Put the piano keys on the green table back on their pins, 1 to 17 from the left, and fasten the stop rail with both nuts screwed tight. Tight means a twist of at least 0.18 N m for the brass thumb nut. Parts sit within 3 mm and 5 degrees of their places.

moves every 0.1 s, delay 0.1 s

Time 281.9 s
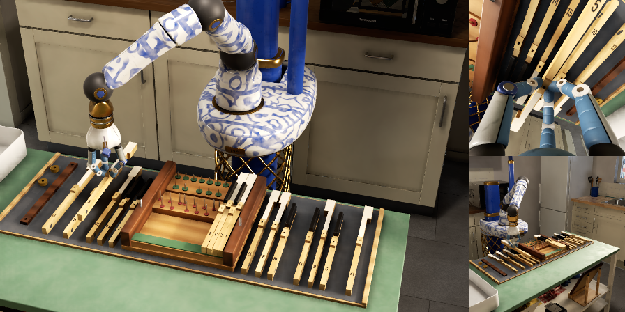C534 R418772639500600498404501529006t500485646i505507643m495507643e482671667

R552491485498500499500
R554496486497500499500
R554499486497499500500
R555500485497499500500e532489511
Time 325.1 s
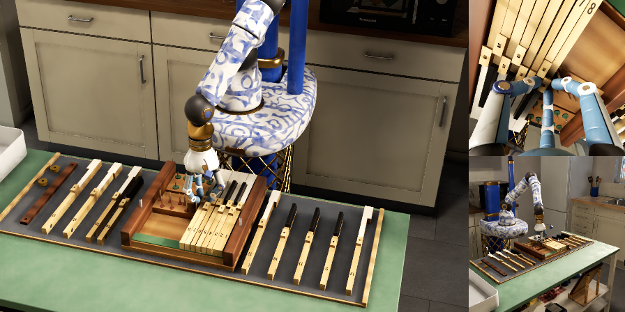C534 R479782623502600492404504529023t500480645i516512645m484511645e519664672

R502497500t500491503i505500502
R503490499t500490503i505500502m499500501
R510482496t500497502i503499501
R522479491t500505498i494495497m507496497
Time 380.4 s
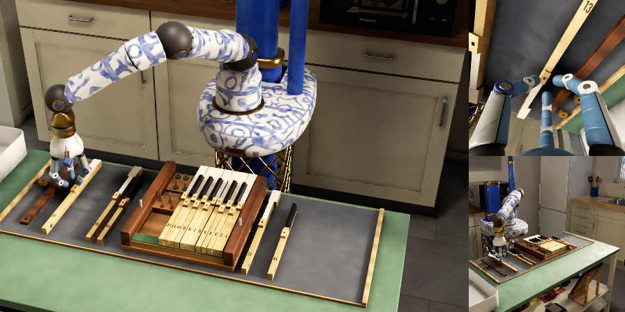C534 R389786648501600500404501529025t500479647i518510646m482510646e461689664

hold
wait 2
R500504500
R500508499
R500510499500499500500
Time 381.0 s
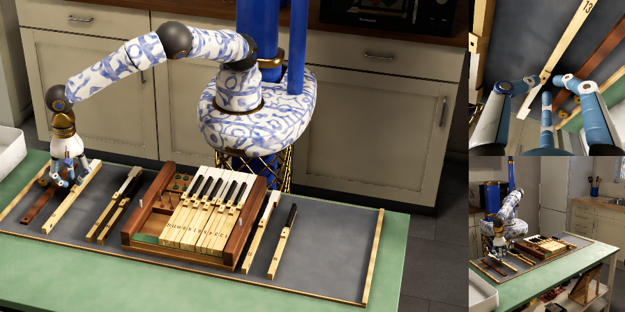C534 R389787648501600500404501530025t500479647i518510646m482510646e461690664

R500511500
R500510500
R500508500
R500504500
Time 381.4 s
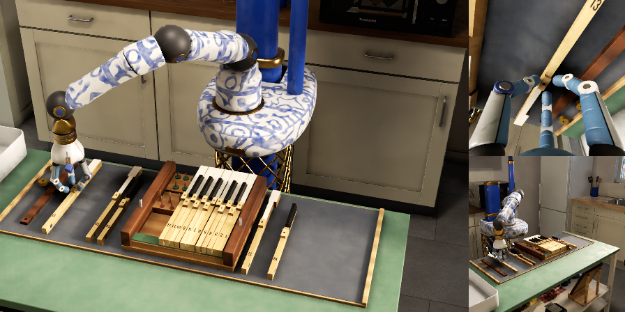C534 R389792648501600500404501529025t500479647i518510646m482510646e460692663

hold
hold
Rt500506500i496498500m504498500
Ri492496500
Rt500506499i496498500m504498500
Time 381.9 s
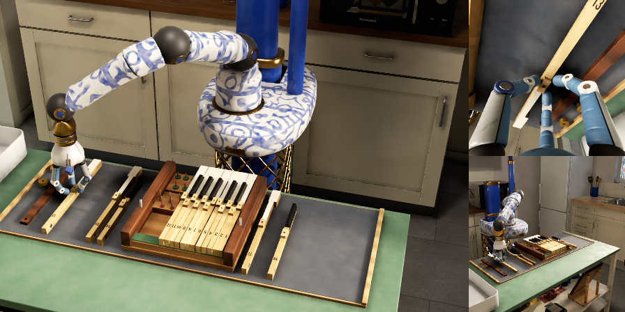C534 R389792648501600500404501529023t500480647i517510646m483510646e460692663

Rt500502499i500499500m500499500
Rt500511495i490493494m511493494
Rt500520489i479486485m522486485
Rt500526484i472482478m528482478
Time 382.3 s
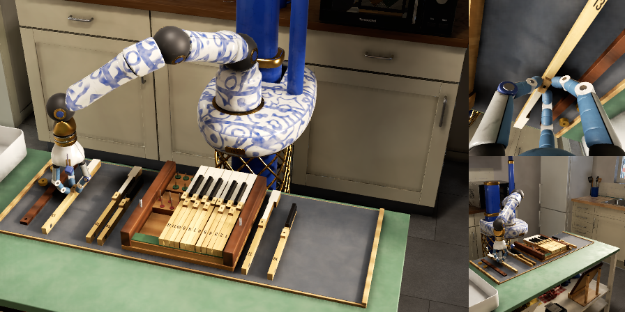C534 R389792648501600500404501529012t500484647i510508645m489508645e460692663

Rt500526484i481483483m519484484
R500498500t500527484i479484482m520484483
R500496500t500526485
R500491500
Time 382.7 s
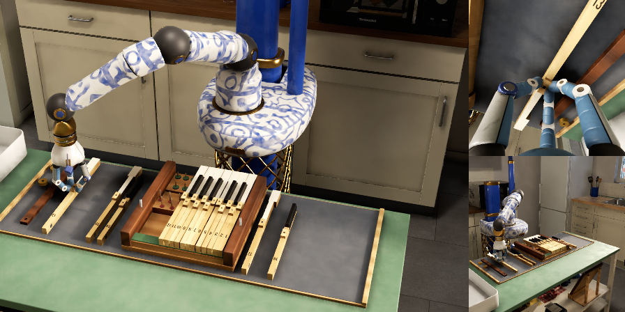C534 R389792648501600500404501529006t500485646i505507643m495508642e460692663

R500486500t500525485
R500483500
R500483500
R500486500
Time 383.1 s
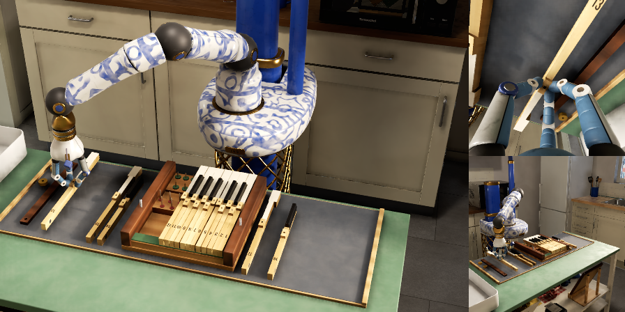C534 R389787648501600500404501529006t500485646i505508643m495508642e461689664

R500491500
hold
R500499500
hold
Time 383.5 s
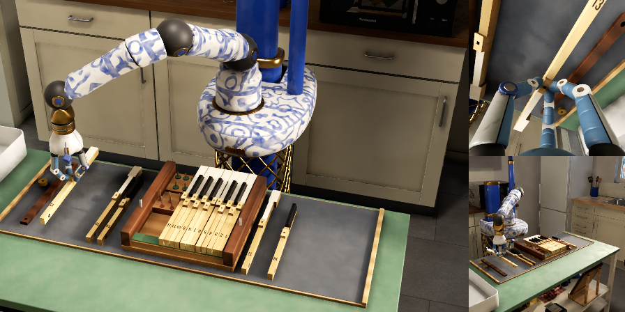C534 R389783648501600500404501529006t500485646i505508643m495508642e461688665

hold
R500493500
R502485500
R510475498499500500500
R520470495
R533474491498501500500
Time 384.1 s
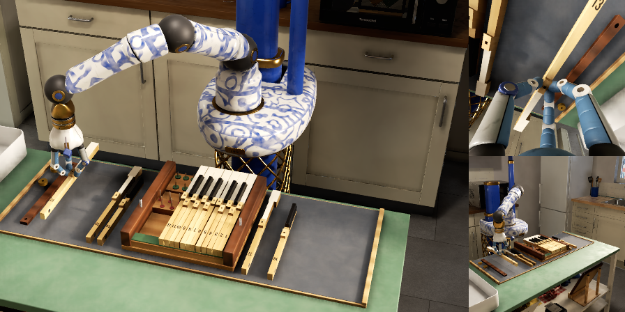C534 R392776647501600499404501529006t500485646i505508643m495508642e466681666

R544484488498501499500e537475500
R551493487498500499500e539478500
R552498486498500499500e538480502
R552500486498500499500e536481505
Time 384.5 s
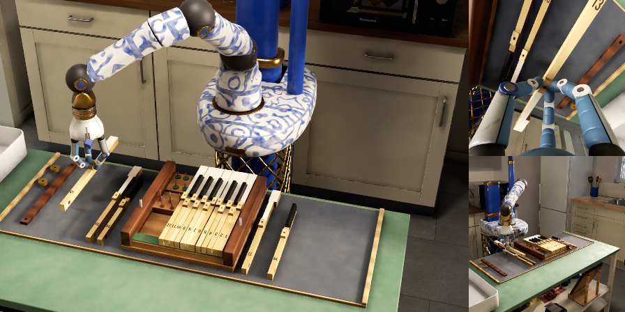C534 R410771642501600496404502529006t500485646i505508643m495508642e482671667

R553500486497500499500e535482507
R553500486497500499500
R552499487498500499500
R552499486498500499500
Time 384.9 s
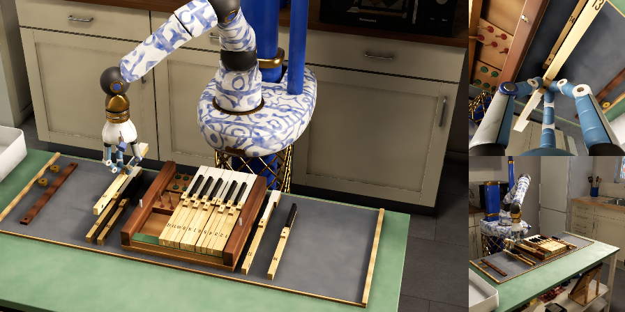C534 R432771636501600492404503529006t500485646i505508643m495508642e496664670

R552500486498500499500
R548500487498500499500
R543501489498500499500
R535502491
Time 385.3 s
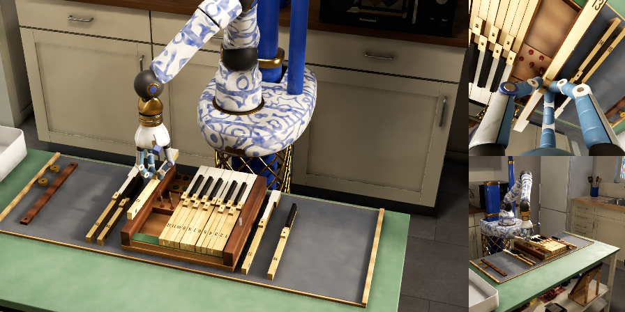C534 R451771631501599490404504529006t500485646i505508643m495508642e505660674

R528504493
R519506495
R511507497
hold
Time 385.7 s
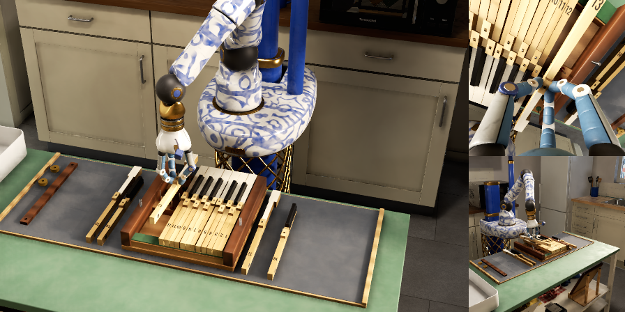C534 R463773628502599489404505529006t500485646i505508643m495508642e511659676

R501501499499500500500
R500500500
hold
hold
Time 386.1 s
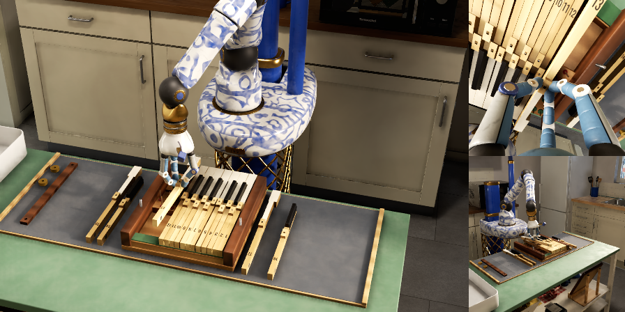C534 R464773628502599488404505529006t500485646i505508643m495508642e511659676

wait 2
R500500500
R500503500501500500500
R500505500
R500505500
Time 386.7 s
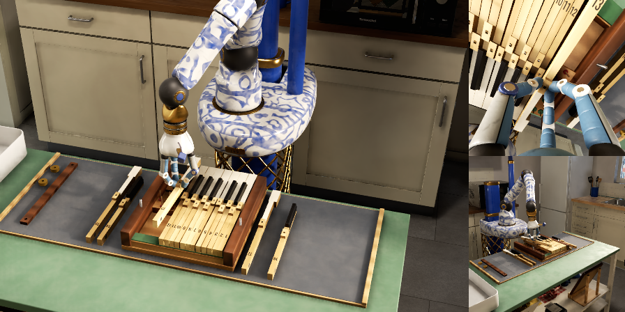C534 R464775628502599489404505529006t500485646i505508643m495508642e511660675

R500504500
R500505500
R500505500e502504495
R500505500
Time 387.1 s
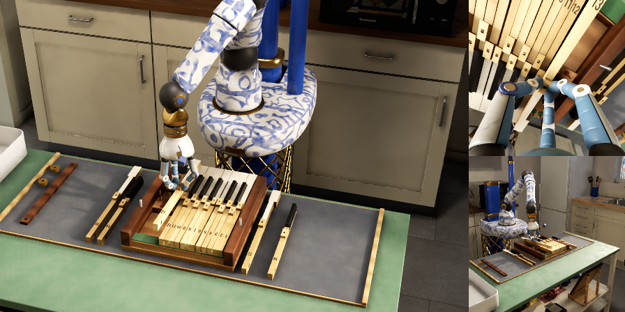C534 R464777628502599489405505529006t500485646i505508643m495508642e511661674

R500505500
R500505500
R500504500
hold
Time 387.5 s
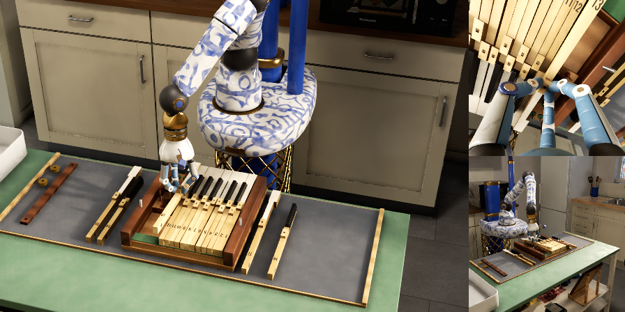C534 R464779628502599489405505529006t500485646i505508643m495508642e511662672

hold
hold
Rt500513493i489491492m510491492
Rt500499500i499500500m501500500
Ri501500500m499500500
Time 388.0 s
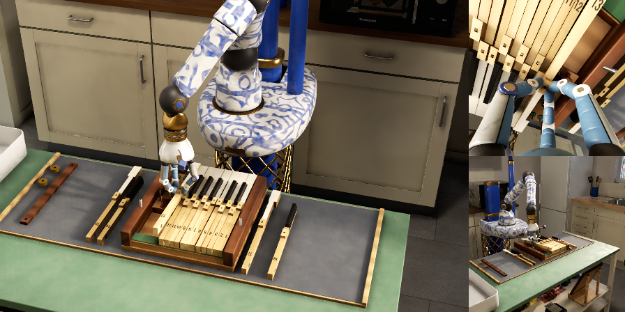C534 R464779628502599489405505529008t500485646i506508644m494509643e511662672

Rt500498500i501500500m499500500
Rt500499499i501500499m499500499
Rt500498499i501501499m498501499
Rt500494500i508503501m492502502
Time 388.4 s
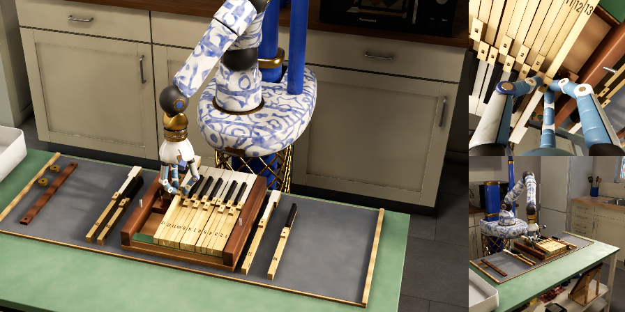C534 R464779628502599489404505529013t500482646i508509643m493510643e511662672

Ri510503502m489502503
Ri509502502m490502503
Rt500499500i506501502
Rm497501501
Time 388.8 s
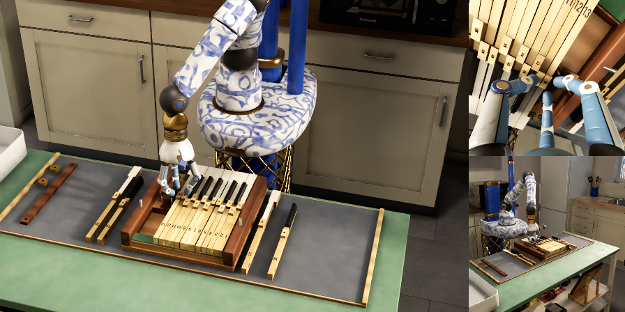C534 R464779628502599489404505529028t500476646i517512645m483511645e511662672

Ri502500501m498500501
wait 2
R494495501t500501500i499499500m501499500
R487491501501500500500t500505498i493496497m507496497
R472490503502500501500t500502500i499499500m502499500
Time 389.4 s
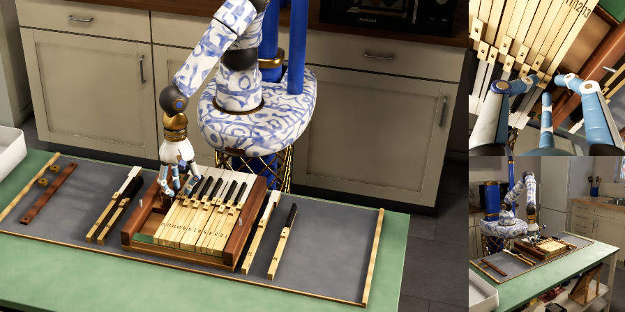C534 R463778628502599489405505529030t500477646i519512646m480512647e510662672

R459492504503500502500t500503499i496497498m504497498
R448496505505500502500t500508497i490494495m510494495
R445500505506499502500t500499500i500500501m500500501
R447507505506499502500t500503499i497498499m504498499
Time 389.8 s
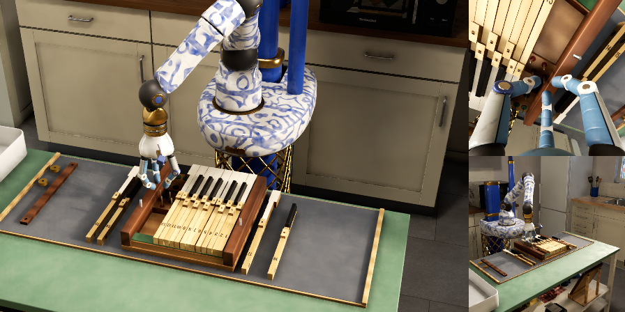C534 R445775630500600495404501529012t500484644i511506643m489506643e501667667

R453513505505500502500t500496503i507504504m493504504
R465519503503500502500i505503502m495503502
R477522502502500502500
R489519501e493516490
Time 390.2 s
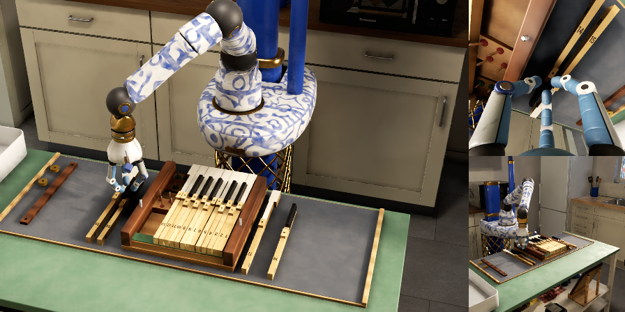C534 R427781632498600501404498529023t500480647i516509646m484509646e490677660

R496514500
R499507500
hold
R500500500
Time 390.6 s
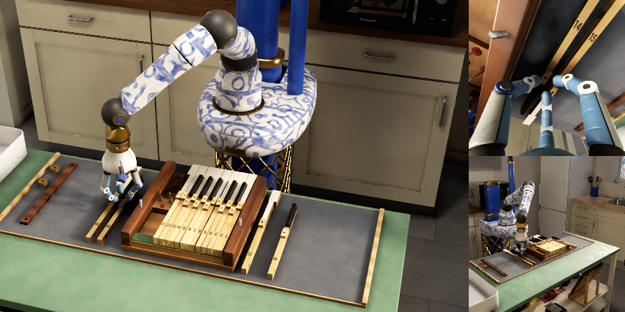C534 R425787632497600502404497529025t500480647i517510646m483510646e490679658

hold
hold
hold
R500503499500500501500
R500507498501500502500
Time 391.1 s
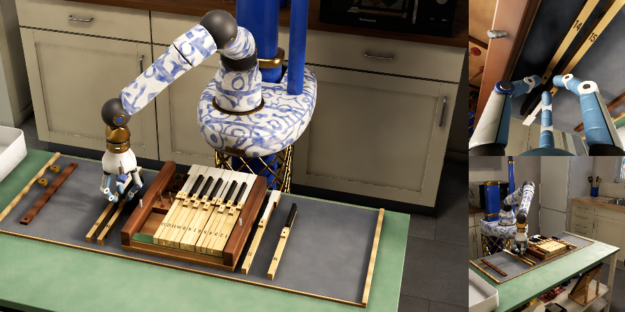C534 R425787632497600502404497529025t500480647i517510646m483510646e490680658

R500511497501500502500
R500512497501500502500
R500511499
R501508500
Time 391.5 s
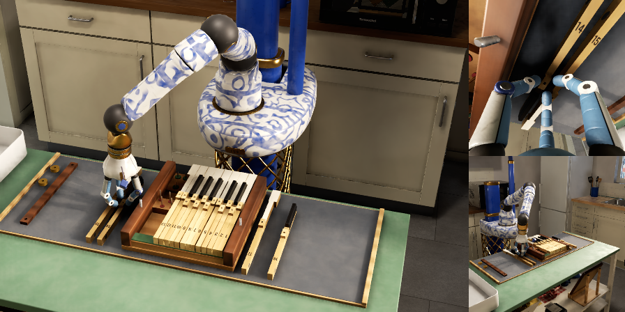C534 R425791631494600503404494529025t500480647i518510646m483510646e490683656

hold
R500501500
hold
Rt500506499i496498500m504498500
hold
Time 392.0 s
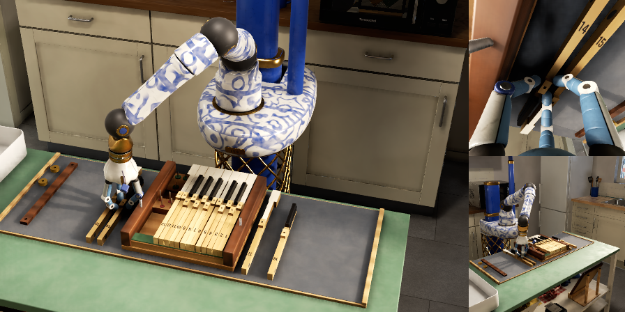C534 R425793631494600503404493529024t500480647i517510646m483510646e490683656

Rt500505500i496498500m504497500
Rt500501500i499499500m501499500
Rt500510495i488492493m512492493
Rt500519489i478486484m523486484
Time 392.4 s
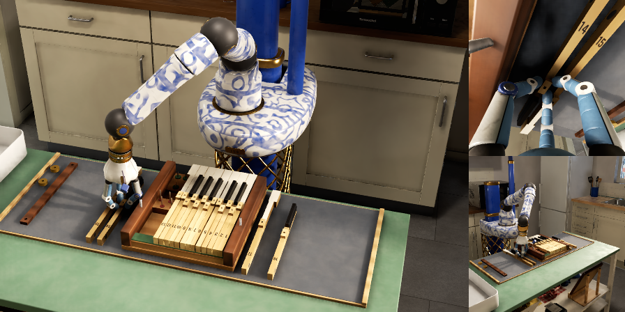C534 R425793631494600503404494529016t500484647i513509646m487509646e490683656

Rt500525484i472482478m528482478
Rt500525484i482484485m518484485
R500498500t500526485i479484483m520484483
R500496500t500524486
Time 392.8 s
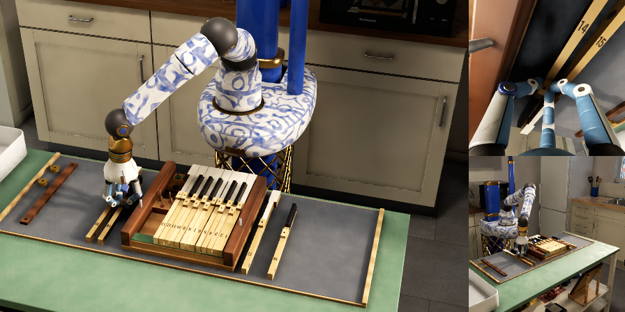C534 R425793631494600503404494529007t500485646i506508643m495508642e490683656

R501491500
R501486500
R500483500
R499484500
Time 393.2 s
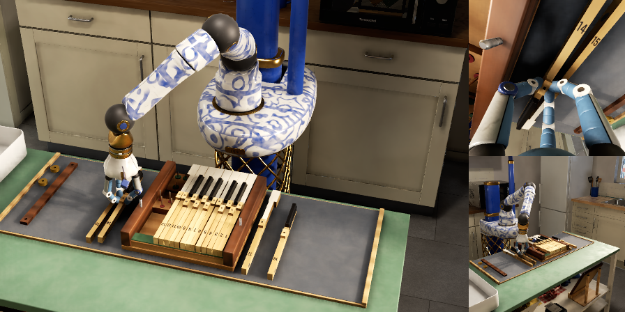C534 R426788631494600503404493529007t500485646i506508643m495508643e491680657

R500486500
R501491500
R500496500
hold
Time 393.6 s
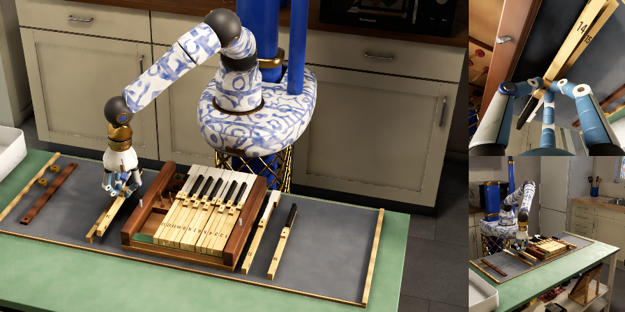C534 R426784631494600503404494529007t500485646i506508643m495508643e492679658

hold
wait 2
R501492500499500500500
R503484500
R511473498498500499500
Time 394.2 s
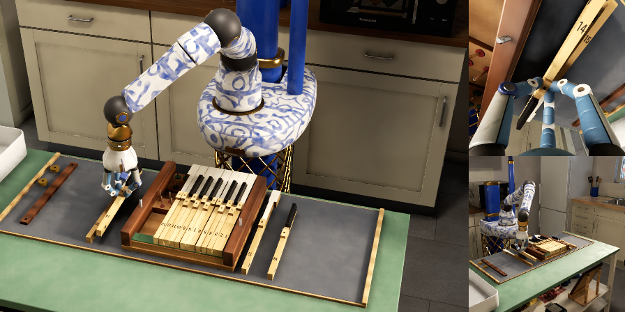C534 R426782630494600502404494529007t500485646i506508643m495508643e493677660

R522469495496501497500
R536473492494501496500
R546483491494500496500e524479518
R549493489494500496500e524484515
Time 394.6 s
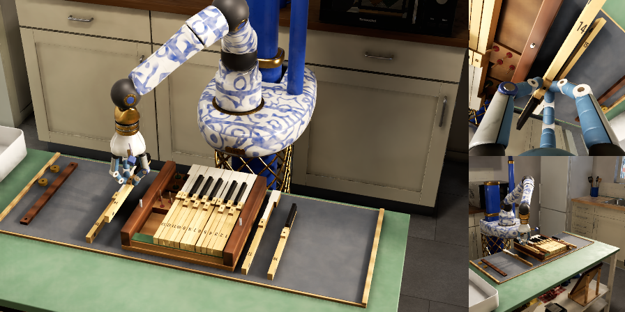C534 R434772628497600497405498530007t500485646i506508643m495508643e498669665

R546500489495500496500
R538505491496500496500
R530508493497500497500
R519509496
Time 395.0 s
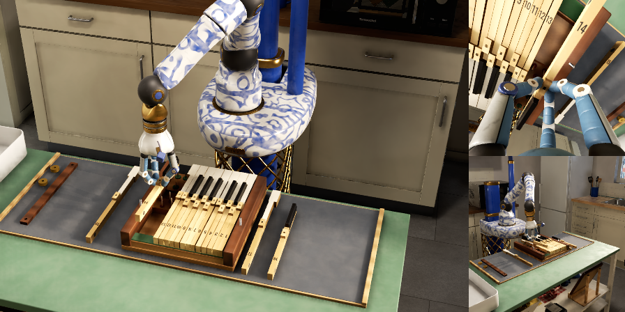C534 R455771624502599489405506529007t500485646i506508643m495508643e507663671

R510509498
R503506500
hold
R500499500
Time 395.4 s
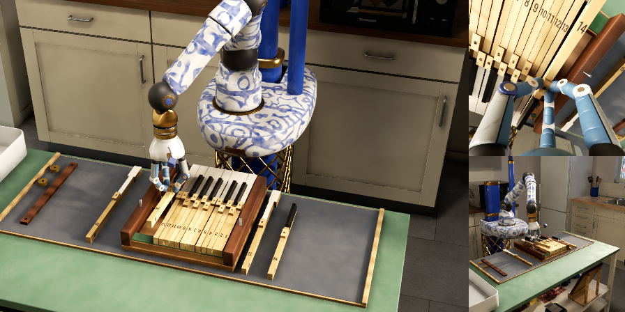C534 R459774623503599489405506529007t500485646i506508643m495508643e508664671

hold
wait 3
R500501500
R501502500500500502500
R501503500
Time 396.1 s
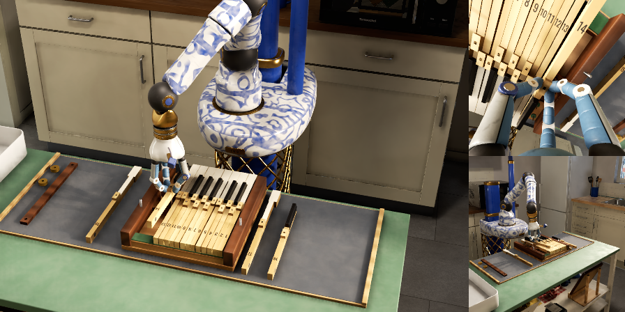C534 R459775623502599489405506529007t500485646i506508643m495508643e509664671

R501504499
R500505499
R500505500
R500505500
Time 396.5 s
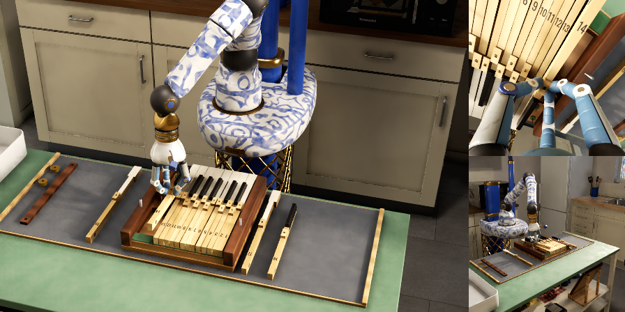C534 R459777623501599489405505529007t500485646i506508643m495508643e509665670

R500505500
R500505500
R500505500
R500505500
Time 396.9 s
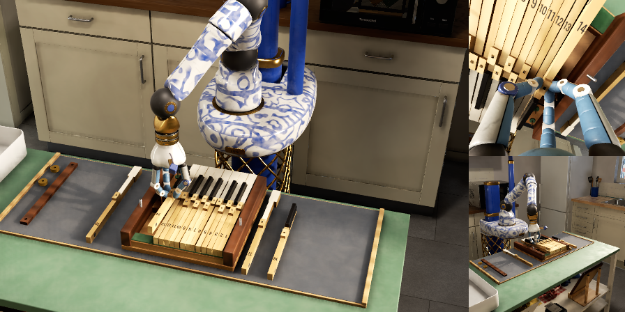C534 R459779623502599489405505529007t500486646i506508643m495508643e508666669

R500505500
R500504500
R500504500
R500504500
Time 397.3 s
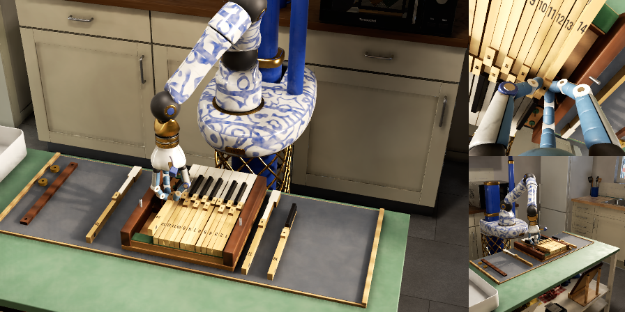C534 R459781623502599489405505529007t500485646i506508643m495508643e508666668

hold
hold
hold
Rt500513493i489491492m511491492
Rt500501500i499500500m501500500
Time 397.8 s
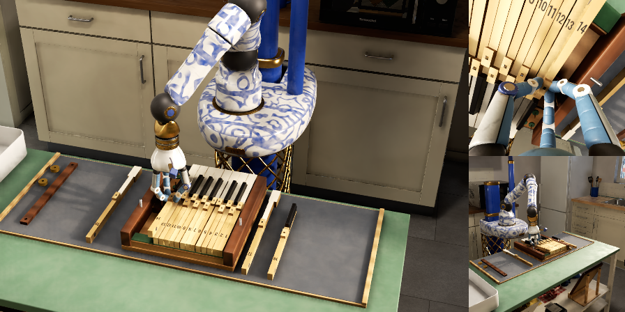C534 R459782623502599489405505529007t500486646i506508643m495508643e507667667

Rt500499500i501500500m499500500
Rt500499500i501501500m499501500
Rt500499499i501500499m499500499
Rt500498499i502501499m498501499
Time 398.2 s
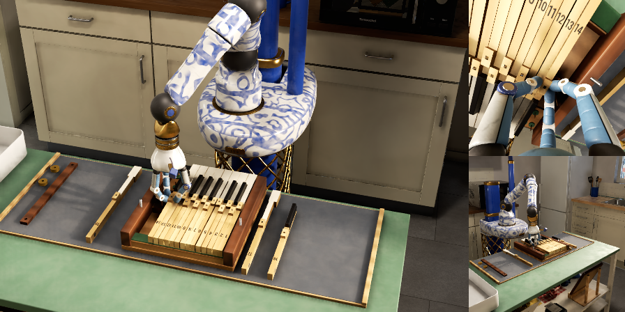C534 R459782623502599489405505529012t500483647i508510644m493510643e507667667

Rt500494499i508502501m491502501
Rt500494500i511502503m488503503
Rt500496501m490501503
Rm491500503
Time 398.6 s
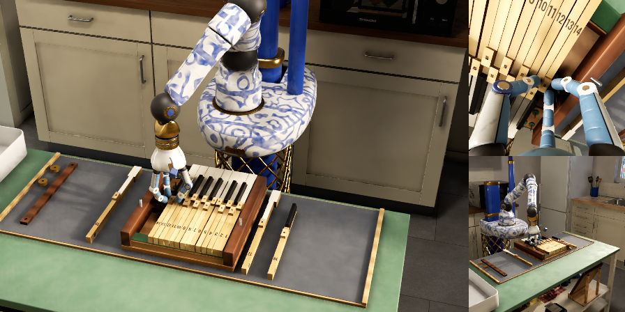C534 R459782623502599489405505529022t500478646i514511644m487512644e507667667

R500496501i503500501m491500503
R499490502m490499503
R491483505501500501500t500501500i500499500m496498501
R477480510502500501500t500505498i494497498m505495498
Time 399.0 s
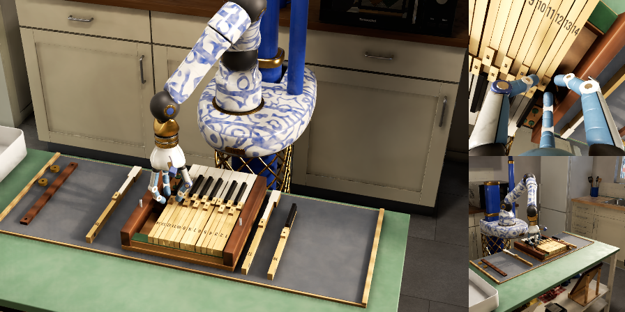C534 R458779623501599489405505529031t500476647i520511646m480513647e508665669

R463483514503500500500t500511496i487493494m515492493
R453490518504500500500t500515493i482490490m520489489e478506493
R449497521505500500500t500498501i502501501m499501501e474511489
R448500521505500500500t500492504i510505506m490506506e471513489
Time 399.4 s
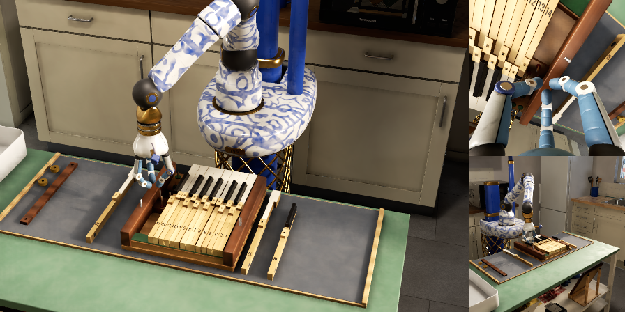C534 R442773629501600493404503529001t500489642i507504640m494503640e499667667

R451506520504500500500e469516489
R457514518504499501500
R468521513503499501500
R481525507502500501500
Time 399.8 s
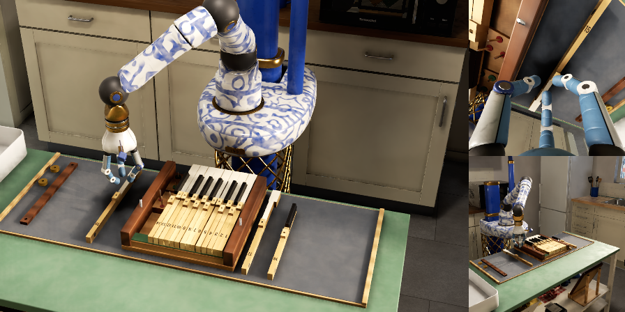C534 R423777637501600499404501529025t500479646i518510647m482510647e487674663

R491523504
R497518502
R499511501
hold
